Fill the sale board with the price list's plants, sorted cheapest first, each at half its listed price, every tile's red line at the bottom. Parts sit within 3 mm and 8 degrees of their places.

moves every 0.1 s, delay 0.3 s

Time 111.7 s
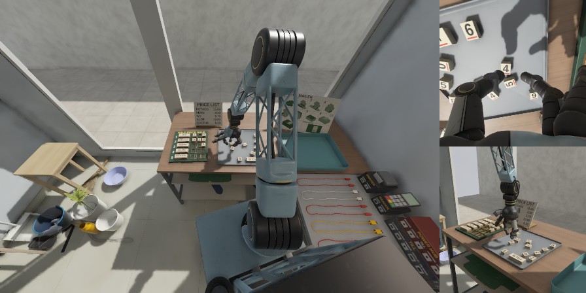C551 R526708422496600501404496529032t500471676i530625657m500527678r470624657e543539365

hold
R499501500
hold
hold
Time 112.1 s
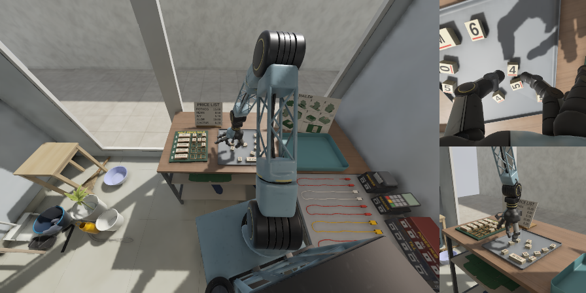C551 R527710422497600501405496530032t500471676i530625657m500527678r470624657e543540366

R500503500
R500507500
R500511500
R500512500t500502500m500498500
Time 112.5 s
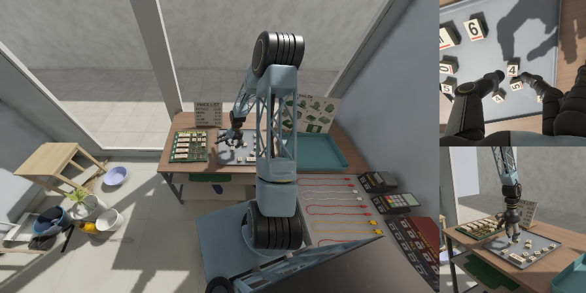C551 R527711422497600501405497530032t500471676i530625657m500527678r470624657e543541367

R500510500t500503499i500498502m500496499r500499501
R500507500t500502500i500500501m500498500r500500499
hold
R500501500r500502498
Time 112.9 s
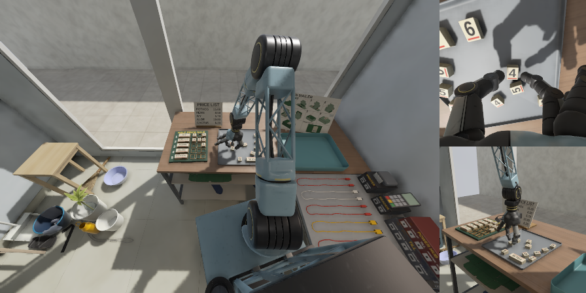C551 R527715422497600501405497530031t500472676i530625657m500526678r470624657e542544369

Rt500501500m500498500r500503497
Rt500505500i500501499m500495500r500504496
Rt500501500m500499500
Rt500503500i500499500m500496499r500502498
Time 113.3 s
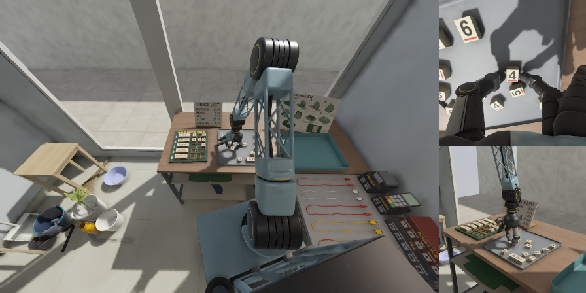C551 R527717422497600501405497530028t500473676i530623658m500524678r470621660e542545370

Rt500502499i500498502r500501499
Rt500503499i500498502m500496499r500501499
Rr500501499
Rr500501499
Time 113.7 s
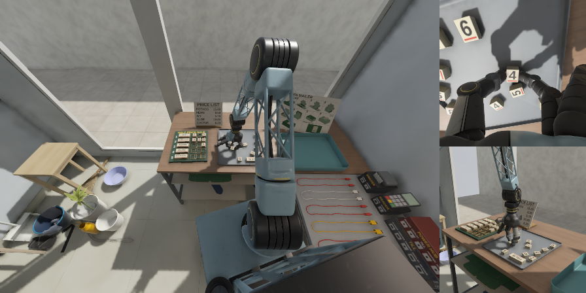C551 R527717422497600501405497530023t500475676i530620661m500522678r470619662e542545370

Ri500499500
R500499500i500499501
R500494500
R500488499i500497502
R499482499500501500500i500499500
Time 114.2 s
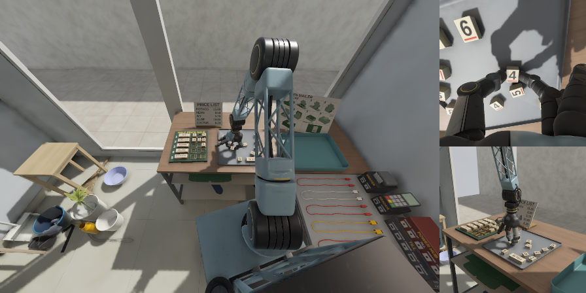C551 R527717422497600501405497530023t500475676i530619662m500522678r470616664e542545370

R497478500500504500500
R490480501499510500500i500498501
R483485501499518500500
R475493502500526500500
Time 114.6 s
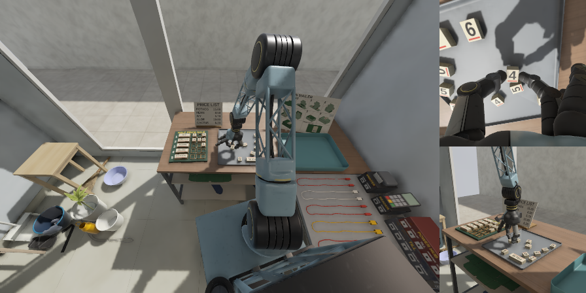C551 R526712422497600501405497530023t500475676i530617664m500522678r470616665e542541367

R469498503500532500500
R466500503500535500500
R466500503500536500500
R467499502500536500500e454504492
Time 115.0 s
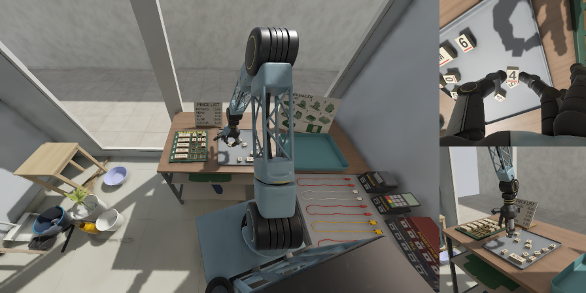C551 R518705422497600502420497559023t500475676i530615664m500522678r470616665e530537363

R467500502500535500500
R466500503501535500500
R466500503501535500500
R466500502500535500500
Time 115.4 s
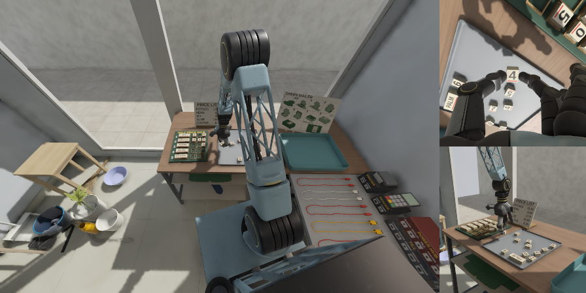C551 R503705423498600503463497593023t500475676i530615664m500522678r470616665e511539360

R466500503500535500500
R467500503500535500500
R467500503500535500500
R467500502500535500500
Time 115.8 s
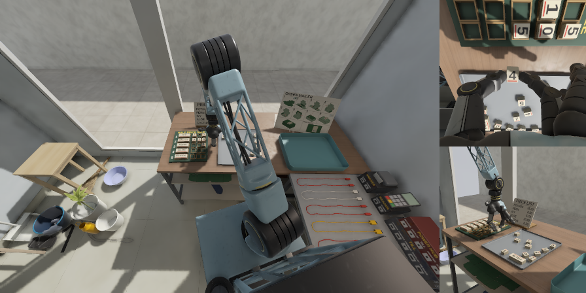C551 R488705425500600503516497599023t500475676i530615664m500522678r470616665e492543355

R466500502500535500500
R466500503501535500500
R467500503501536499500
R467501502500535500500
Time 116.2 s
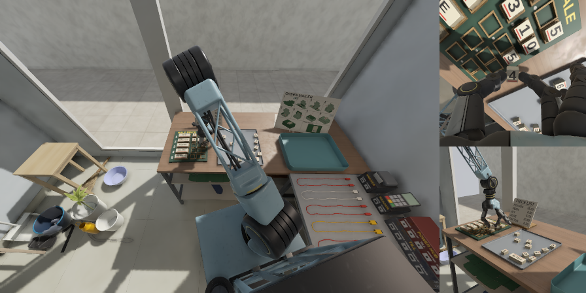C551 R474705426502600502565497576023t500475676i530615664m500522678r470616665e476549349

R468501503500534500500
R474503503500529500500e474521489
R480507502500522500500
R488510501501513500500
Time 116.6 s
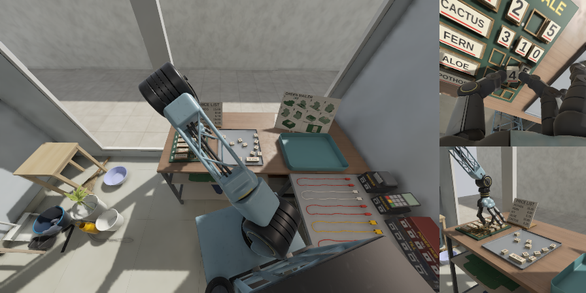C551 R461706427503600501593496537023t500475676i530615664m500522678r470616665e464556344

R496511501501505500500
R499509500
R500506500500500501500
hold
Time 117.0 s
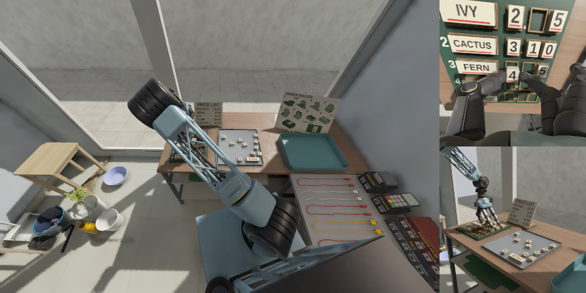C551 R452709428504600500600496503023t500475676i530615664m500522678r470616665e455565341

hold
hold
hold
R500501500
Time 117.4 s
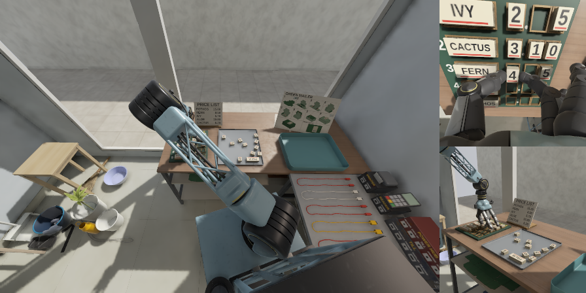C551 R451711428503600500600497503023t500475676i530615664m500522678r470616665e455565342

R501502500
R501504500
R500505500
R500504500
R500503500
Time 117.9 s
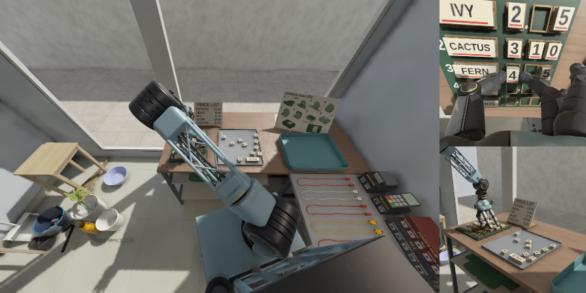C551 R451711428503600500600497503023t500475676i530615664m500522678r470616665e455566342

Rt500501500m500498500r500502499
Rt500499500m500499500r500501500
Rm500501500
Rt500499500
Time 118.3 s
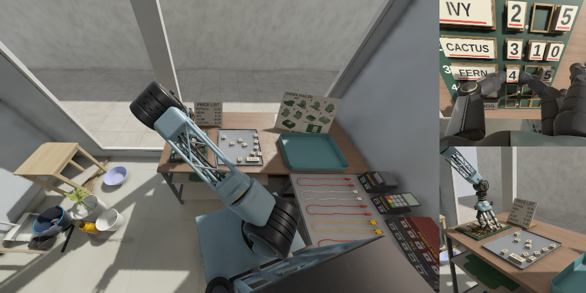C551 R451713428503600500600497503023t500476676i530615664m500522678r470616665e455567343

Rt500499500m500501500
Rt500498500m500501500
Rt500497500m500501500
hold
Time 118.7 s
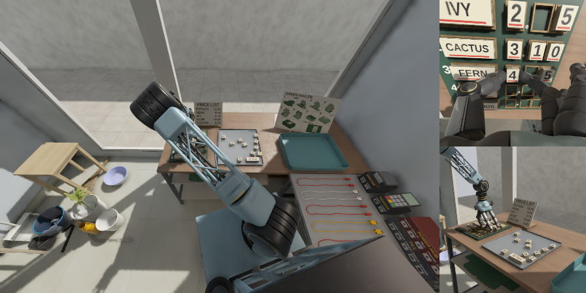C551 R451713428503600500600497503025t500475676i530615664m500523679r470616665e455567343

Rt500497500
hold
Rt500497501
hold
Rt500496501
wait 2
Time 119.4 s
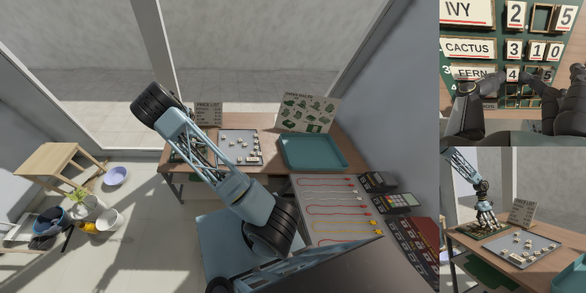C551 R452713428503600500600497503027t500473675i530615664m500524679r470615665e455567343

hold
Rt500496501
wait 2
R500497500
R500493500t500495501m500501499
R501488499500501500500t500491501i500502499m500505500r500502498
R505485499500502500500t500494500i500506496m500506500r500506495
R517486498500506500500t500498500i500507495r500506495
R530489496500512500500t500501500i500506495r500505496
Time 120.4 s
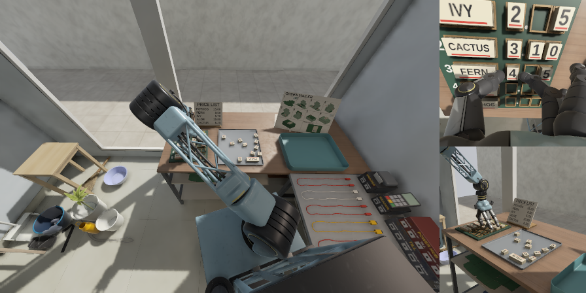C551 R452711428503600500600497502033t500469676i530615664m500525678r470615665e455565342

R545494494499517500500r500505496
R555498492499521500500i500502498r500505496e512489505
R561500491500523500500r500505496
R562500491500524499500i500501499r500504496
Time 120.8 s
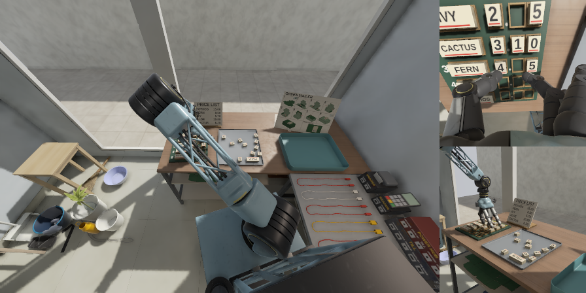C551 R464706426503600500599497486040t500467676i530623659m500530678r470619662e460559341

R562500491500524499500
R562500491500524500500
R562500491499524500500e518496514
R562499491499523499500e517499515
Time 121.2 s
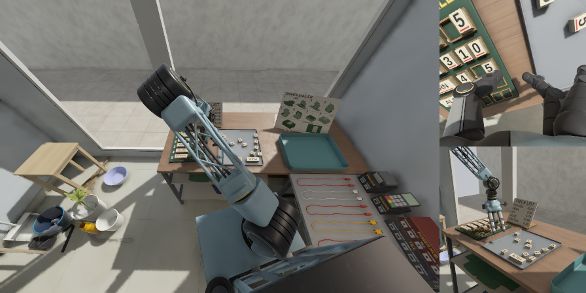C551 R491706422503600499587497451039t500467676i530624657m500530678r470623658e466555345

R561500491499523499500e518500516
R562500491500524500500e521500518
R562500490500523500500
R562500491500523499500
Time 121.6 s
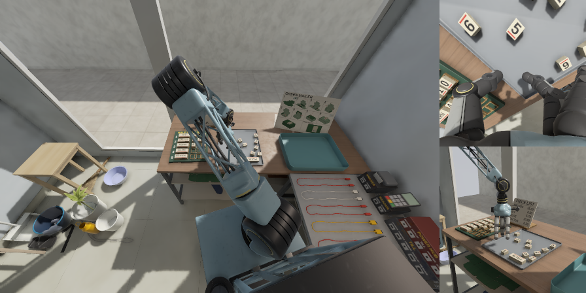C551 R515706418502600497568497426039t500467676i530624657m500530678r470624657e473553350

R561500491499524499500
R561500491500524500500
R561500491500523500500e527507521
R560500490500522499500e526511521
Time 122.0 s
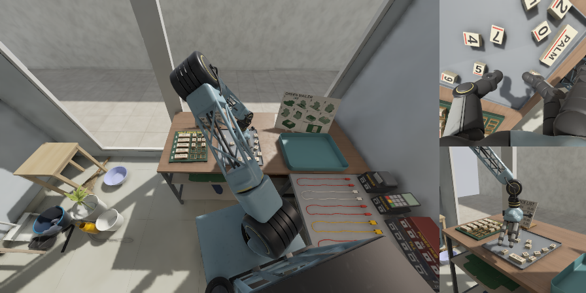C551 R545706414501600497532496405039t500467676i530624657m500530678r470624657e487554361

R551503492500519499500e524511519
R540505494500515500500
R524507496500509500500
R510508498500504499500
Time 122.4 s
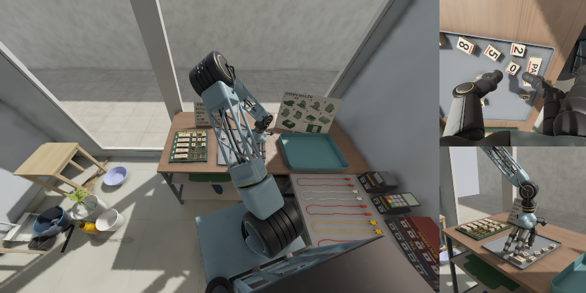C551 R570706410500600497499497400039t500467676i530624657m500530678r470624657e499557370

R502507500
R500505500
R500503500500500500500
hold
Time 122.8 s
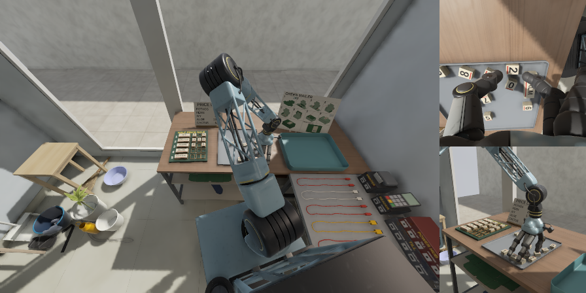C551 R577710409500600497490497401039t500467676i530624657m500530678r470624657e503560374

hold
R500503499
R500508499500501500500
R499511500
R499512500t500503500m500497500
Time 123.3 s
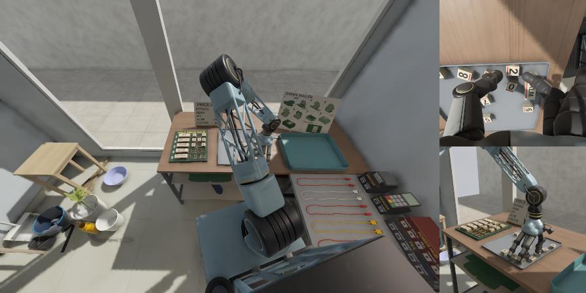C551 R577710409500600497490497401039t500467676i530624657m500530678r470624657e503560374

R500510500t500503499i500499501m500496499r500499501
R501507500t500503499i500495504m500496499r500495504
Rt500501500i500501500m500499500r500501500
hold
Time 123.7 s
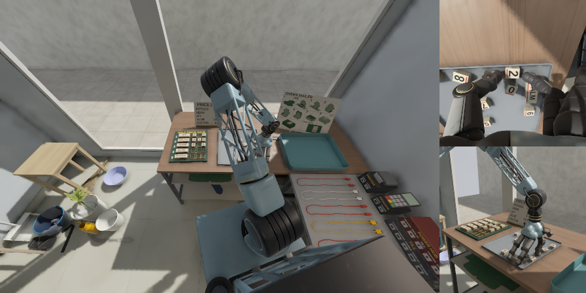C551 R576715409500600497490497401038t500468676i530624657m500530678r470624657e504563376

Rt500501500m500499500
Rt500505500m500496500
Rt500502500m500499500
Rt500502499i500498502m500497499r500497503
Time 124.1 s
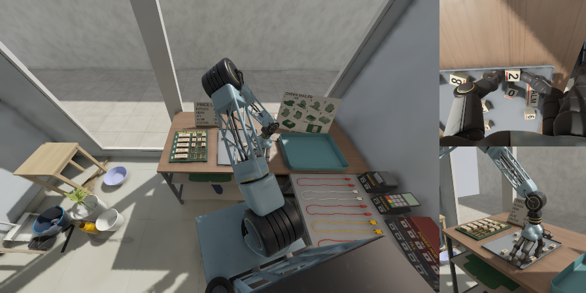C551 R577717409500600497489497401034t500470676i530624658m500527678r470625657e505564377

Ri500495505r500494505
Rt500502499i500493506m500496499
Ri500495504r500496503
Rt500502500r500496503
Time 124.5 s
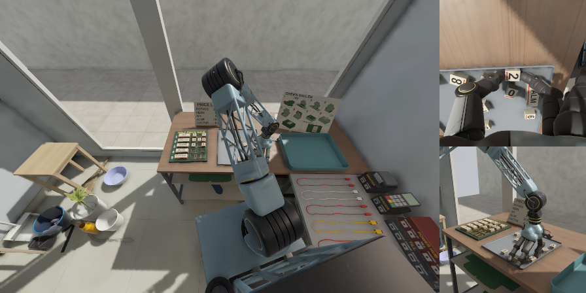C551 R577717409500600497489497401030t500472676i530624657m500525678r470625657e505564377

Ri500497502r500496503
R500499500
R500494500
R500488500
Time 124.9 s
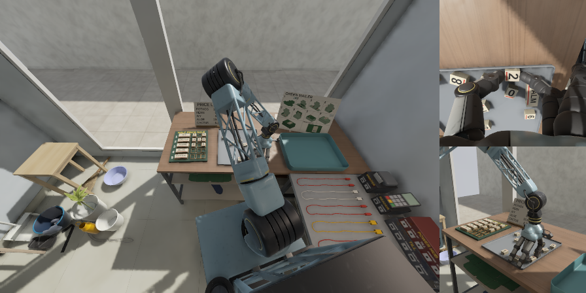C551 R577717409500600497489497401029t500472676i530617663m500524678r470617663e505564377

R499482500500499500500
R496479500500497500500
R488481502499490500500e488488488
R478485504499482500500e484488486
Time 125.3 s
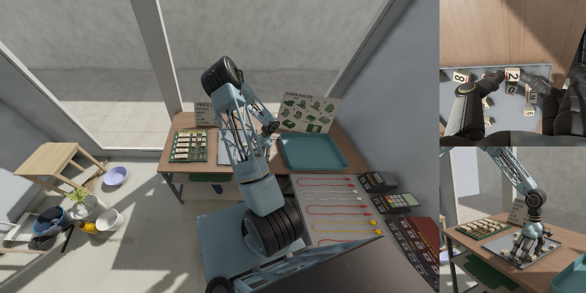C551 R576713409500600497490497401029t500472676i530615664m500524678r470615664e504562375

R468492505500475500500e484488484
R461498506500469500500e485488484
R458500507500466500500e486488484
R457500508500465500500
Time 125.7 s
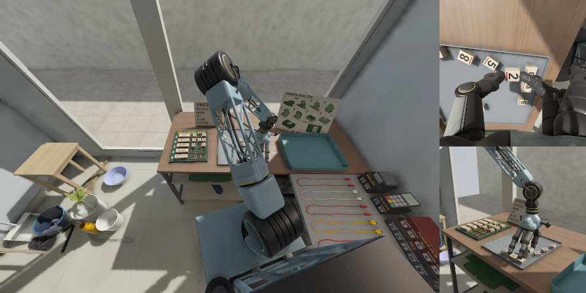C551 R567705410500600496515496401029t500472676i530615664m500524678r470615664e498555368

R458500507500465500500
R458500507500466500500
R457500507500466500500
R457500507500466501500
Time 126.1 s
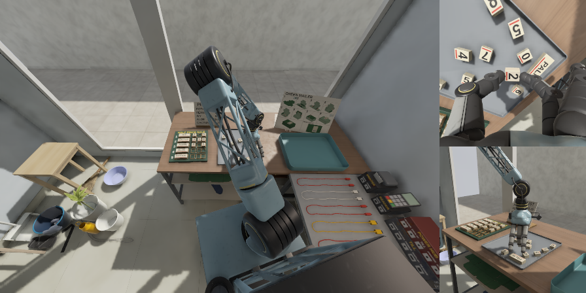C551 R549705414503600497564496423029t500472676i530615664m500524678r470615664e493550362

R458500507500466501500
R458499508501466501500
R457499507500466500500e491496490
R458500506500466500500e490498492
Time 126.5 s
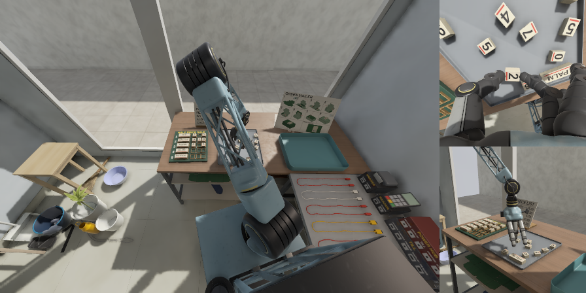C551 R530706417503600499594496466029t500472676i530615664m500524678r470615664e489547356

R458500507500466501500
R459500507500466501500
R459500507501466500500
R457500507501466500500
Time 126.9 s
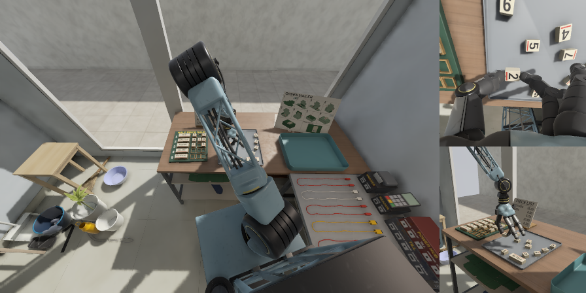C551 R512706420503600500598497518029t500472676i530615664m500524678r470615664e486545353

R457499507500465501500
R459499507500466501500
R459500507500466500500
R458500507500466500500
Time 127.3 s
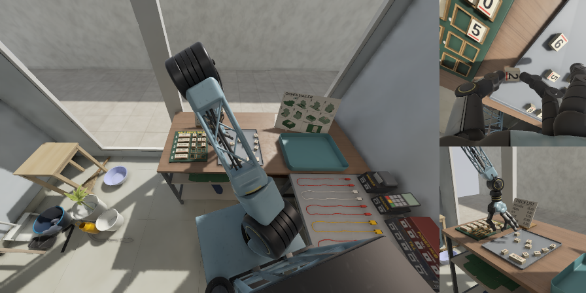C551 R493706423503600502575496566029t500472676i530615664m500524678r470615664e484545351

R458500507500466501500
R460500507500467501500
R467503506500473500500
R474507504500480500500
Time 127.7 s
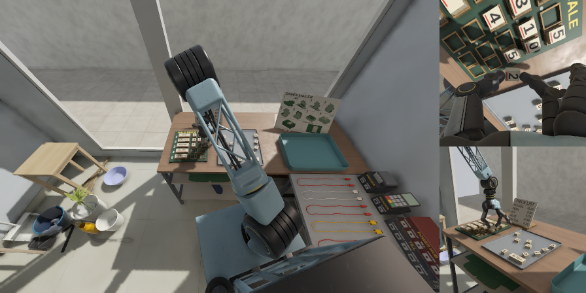C551 R474706426501600503532497595029t500472676i530615664m500524678r470615664e483547352

R485510502500488501500
R495510501500495501500
R499509501
R500507500
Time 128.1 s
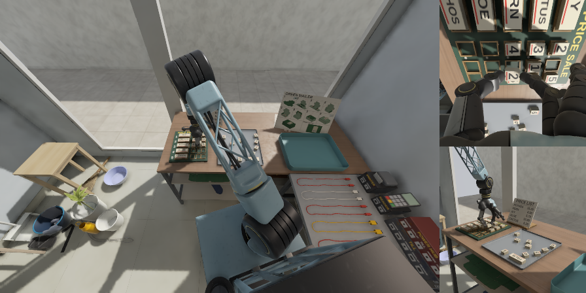C551 R463708428500600503499497600029t500472676i530615664m500524678r470615664e481550354

R500503500501500500500
hold
hold
hold
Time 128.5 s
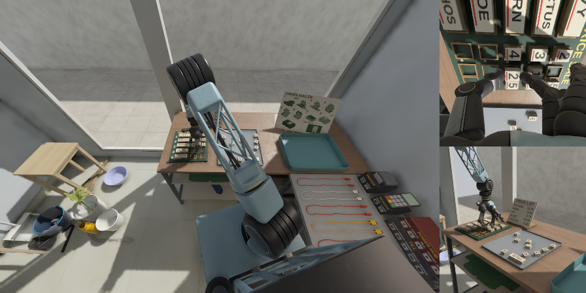C551 R463711428500600503498497600029t500472676i530615664m500524678r470615664e481552356

hold
R500501500
R500503500500501500500
R500504500
R500504500
